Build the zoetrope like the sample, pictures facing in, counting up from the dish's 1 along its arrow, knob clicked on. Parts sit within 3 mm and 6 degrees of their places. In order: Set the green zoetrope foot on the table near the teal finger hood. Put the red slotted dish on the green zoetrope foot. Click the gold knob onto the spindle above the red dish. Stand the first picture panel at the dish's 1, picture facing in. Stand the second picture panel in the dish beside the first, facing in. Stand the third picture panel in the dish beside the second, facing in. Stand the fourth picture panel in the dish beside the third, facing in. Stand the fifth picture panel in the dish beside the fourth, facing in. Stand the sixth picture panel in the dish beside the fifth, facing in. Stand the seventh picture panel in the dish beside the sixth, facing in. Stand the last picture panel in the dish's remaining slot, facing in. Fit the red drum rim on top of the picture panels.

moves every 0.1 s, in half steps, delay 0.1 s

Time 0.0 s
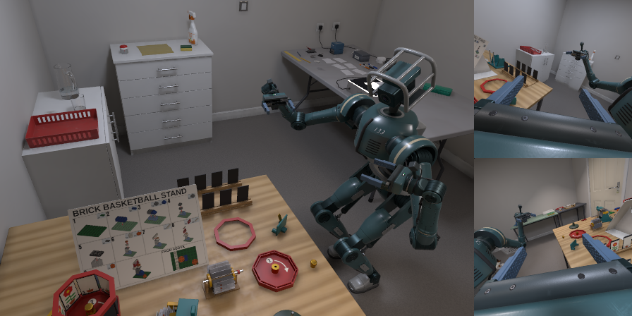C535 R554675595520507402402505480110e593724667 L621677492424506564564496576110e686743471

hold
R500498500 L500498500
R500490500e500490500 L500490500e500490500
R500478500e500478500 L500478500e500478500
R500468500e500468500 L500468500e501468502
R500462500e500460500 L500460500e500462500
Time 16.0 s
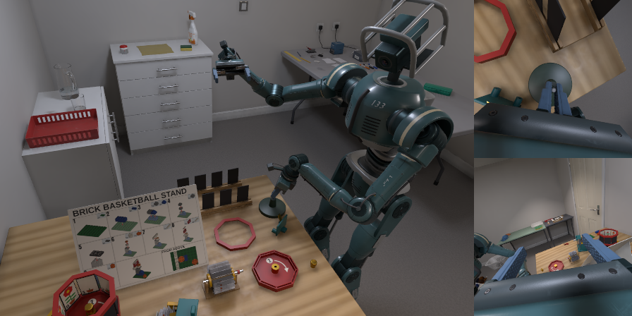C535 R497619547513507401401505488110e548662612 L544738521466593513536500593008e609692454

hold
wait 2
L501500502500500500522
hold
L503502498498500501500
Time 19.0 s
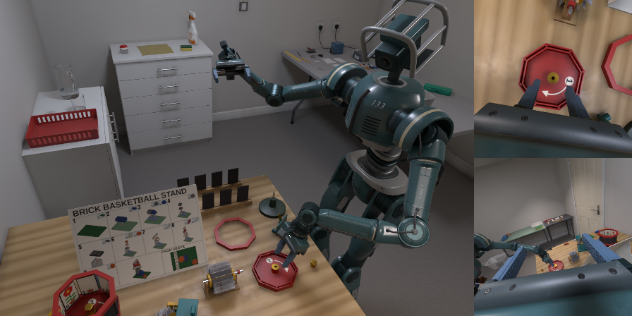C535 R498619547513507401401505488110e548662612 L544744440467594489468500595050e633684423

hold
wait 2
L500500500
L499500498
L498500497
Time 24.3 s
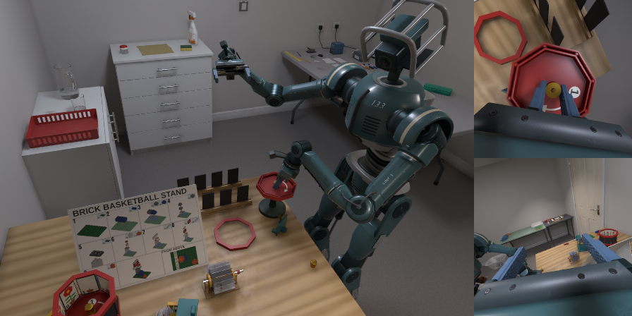C535 R498619547513507401401505488110e548662612 L544723520468594513537499593026e604688452

L499530506
L500510500
hold
hold
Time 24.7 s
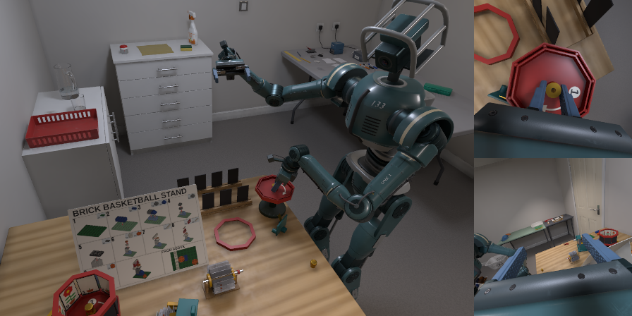C535 R498619547513507401401505488110e548662612 L544728521467594514537499593026e605689453

L500500500
L500504500
L500508500499500498500
L500510500
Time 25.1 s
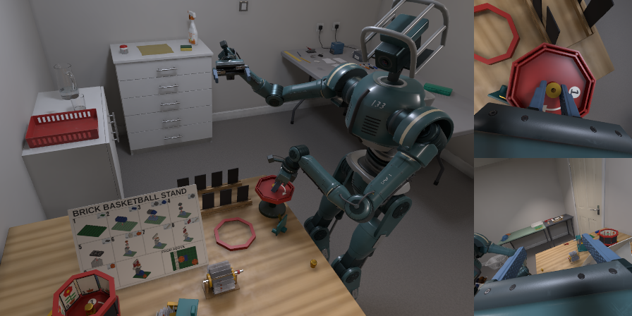C535 R498619547513507401401505488110e548662612 L544729521467594514537499593026e605689453

L500510500
L500510500
L502510499
L502512499
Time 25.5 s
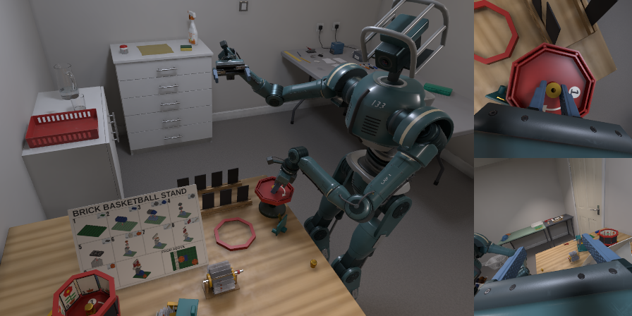C535 R498619547513507401401505488110e548662612 L544731521468594513537499593026e606690453

L502510499
L502510499
L502510499
L502510499
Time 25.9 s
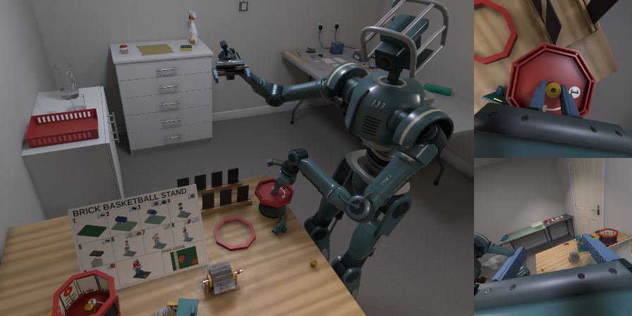C535 R498619547513507401401505488110e548662612 L544733521468594513537499593026e607690454

L502510499
L502510499
L502510499
L502510499
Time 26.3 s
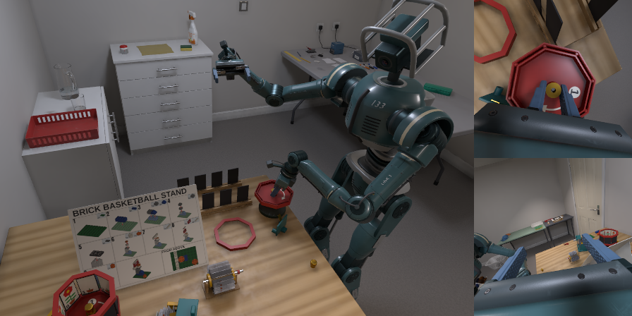C535 R498619547513507401401505488110e548662612 L544736521468594513537499593026e607691454

L500512497
L500512497
L500510497
L500510497
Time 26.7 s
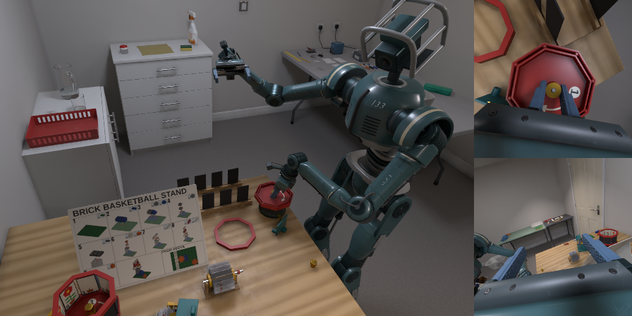C535 R498619547513507401401505488110e548662612 L544738521468594513537499593026e607691454

L500510497
hold
hold
hold
L500502497500498500520
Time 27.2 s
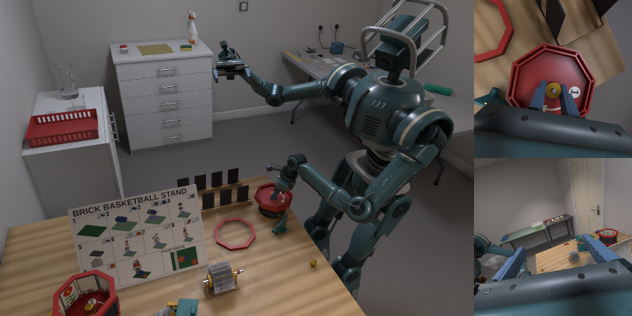C535 R498619547513507401401505488110e548662612 L544739521468594513537499593026e608692454

hold
hold
hold
hold
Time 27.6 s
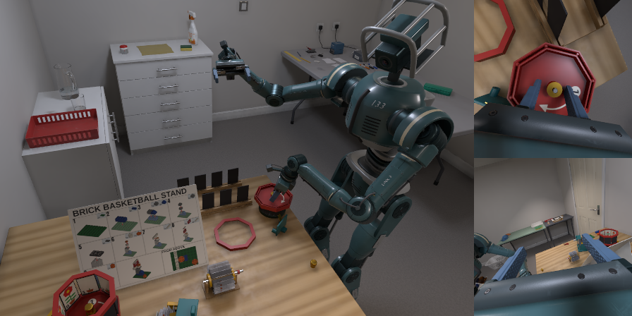C535 R498619547513507401401505488110e548662612 L544740521468594513536499593046e608692454

hold
L500484500
L500454500
L506430491500498500500
L515420472500492500500e497486478
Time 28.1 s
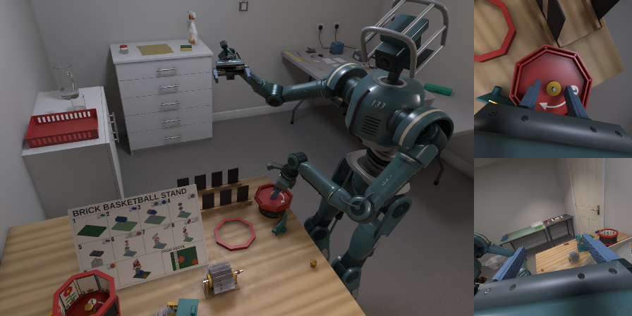C535 R498619547513507401401505488110e548662612 L544733521468594513536499593046e606690453

L528436446499486498500e513494464
L540472421499476498500
L548500405499472498500
L552512400498470497500
